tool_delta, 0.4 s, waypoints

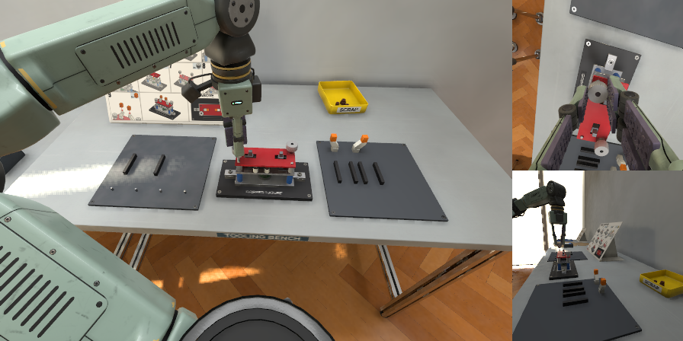R -39 328 383, 1 100 0, -21 0 98, 24. Base. Camera 1319, 0 73 68, 100 0 0

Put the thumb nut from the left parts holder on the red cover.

R500500506500500500491
